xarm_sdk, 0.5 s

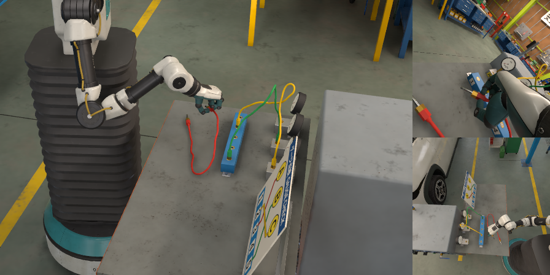R 453 -247 88, 18 2 -98, 88 44 17, 3, tips 18 33 106, 19 58 107, 6 45 63, -10 42 56, -22 42 51. Base. Camera 412 -1885 1214, 1 80 -60, 100 1 3
arm.set_servo_cartesian([452.8, -246.6, 88.2, 170.3, 3.8, 116.0])
arm.set_gripper_position(27)
arm.move_thumb(18.0, 33.4, 106.3)
arm.move_index(18.6, 58.0, 106.9)
arm.move_middle(6.2, 45.1, 62.6)
arm.move_ring(-9.9, 42.0, 56.0)
arm.move_little(-21.8, 41.5, 50.8)
base.move(0.0, 0.0, 0.0)

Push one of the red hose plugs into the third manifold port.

arm.set_servo_cartesian([473.4, -289.7, 106.0, 169.7, 19.3, 131.6])
arm.set_gripper_position(0)
arm.move_thumb(18.7, 39.6, 103.1)
arm.move_index(19.6, 52.2, 104.5)
arm.move_middle(6.3, 44.3, 63.2)
arm.move_ring(-10.2, 41.9, 56.2)
arm.move_little(-21.0, 40.7, 51.4)
base.move(0.1, 0.0, 0.0)
